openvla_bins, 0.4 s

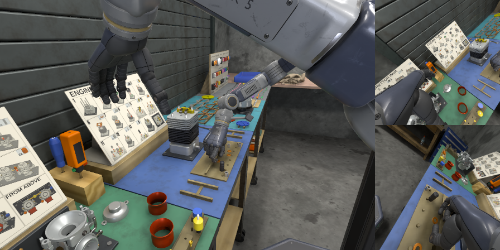R 123 141 849, 4 93 37, -56 33 -76, 14, tips 17 26 106, 17 68 108, 6 44 74, -10 40 66, -22 39 59. L -85 -39 377, 16 86 48, 72 23 -65, 96, tips 15 23 117, 21 -117 118, 4 -117 119, -13 -117 115, -28 -115 94. Base. Camera 457, -4 -93 -37

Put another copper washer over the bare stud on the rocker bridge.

128 135 131 128 128 128 38 128 128 128 128 128 128 128 128 128 128 128 128 128 128 128 128 128 128 128 128 128 255 128 128 128 128 128 128 128 128 128 128 128 128 128 128 128 128 128 128
